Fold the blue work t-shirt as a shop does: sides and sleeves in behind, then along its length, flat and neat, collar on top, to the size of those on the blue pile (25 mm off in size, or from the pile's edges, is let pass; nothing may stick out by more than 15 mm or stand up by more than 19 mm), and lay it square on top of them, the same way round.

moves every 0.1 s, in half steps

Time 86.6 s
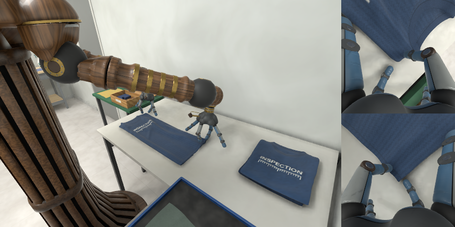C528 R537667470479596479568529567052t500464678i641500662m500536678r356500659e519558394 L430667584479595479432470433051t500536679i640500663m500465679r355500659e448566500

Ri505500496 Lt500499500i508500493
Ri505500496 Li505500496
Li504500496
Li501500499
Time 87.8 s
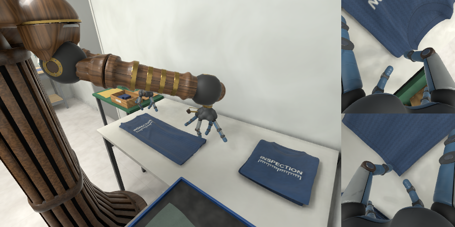C528 R537658471485598485570521568050t500465679i644500659m500535679r354500657e522553387 L431658584485598485431478431050t500535679i646500657m500465679r354500658e450561495

R493460503507500495500 L500462494507500495500e512474482
R493460503506500493500 L498462494507500495500e510478483
R491462504506500493500 L497462493506500493500e508484482
R490462502507500495500 L497464493506500493500
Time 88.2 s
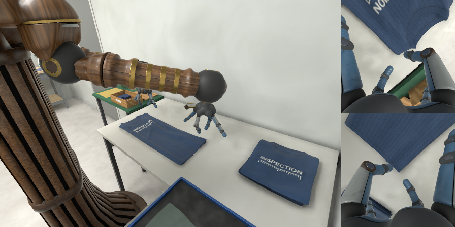C528 R536649472491599490571514569050t500465679i644500659m500535679r354500657e523548381 L432649583490599490430486430050t500535679i646500657m500465679r354500658e453556490

R488466503507500495500 L496468491507500495500
R488470503505500496500 L496472491505500496500
R490476502503500497500 L497478493503500497500
R493484503 L497486497501500497500
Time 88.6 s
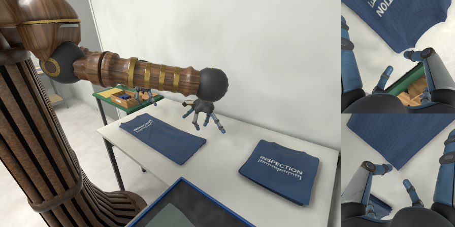C528 R534643472494600493571509570050t500465679i644500659m500535679r354500657e524545377 L432643581493600494429491430050t500535679i646500657m500465679r354500658e454553485

L497494499
R498498501500500500500
hold
hold
